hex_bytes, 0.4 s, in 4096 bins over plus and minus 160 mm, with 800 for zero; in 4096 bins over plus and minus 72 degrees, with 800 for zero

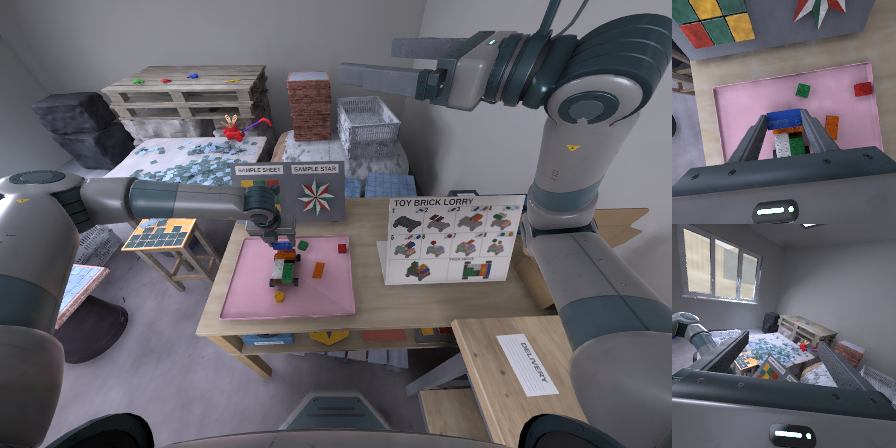R 61 82 417, -76 7 64, 64 -9 77, 128. L -180 597 465, -1 95 31, 100 0 3, 63. Head 0 47. Camera 711, 0 74 68, 100 0 0

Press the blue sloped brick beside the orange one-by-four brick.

7FF8037FD8008008000007FC8098297FB7FD80F96F800800
